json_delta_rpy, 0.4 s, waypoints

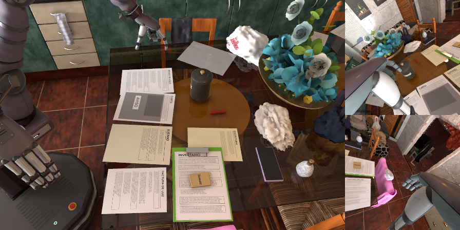R 563 49 417, 0 0 -100, 100 0 0, 114, tips 15 -24 137, 21 109 141, 4 109 141, -13 110 136, -28 111 118. L 363 708 302, 11 -9 -99, -82 -57 -4, 82, tips 15 25 137, 15 -109 141, 7 -35 80, -9 -32 70, -22 -31 63. Camera 1023 10 968, -39 51 -77, 79 61 0

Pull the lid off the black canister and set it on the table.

{"right": {"position": {"x": -0.4, "y": 0.3, "z": 0.2}}, "left": {"position": {"x": 122.1, "y": 80.9, "z": -74.8}, "rotation": {"roll": -5.1, "pitch": -2.7, "yaw": 25.3}, "thumb": {"thumb_x": -0.1, "thumb_y": -0.3, "thumb_z": 0.1}, "index": {"index_x": 0.5, "index_y": 0.1, "index_z": 0.1}, "middle": {"middle_x": 0.0, "middle_y": 0.0, "middle_z": -0.1}, "ring": {"ring_x": -0.2, "ring_y": 0.4, "ring_z": -0.1}, "little": {"little_x": 0.3, "little_y": -0.4, "little_z": 0.4}}}
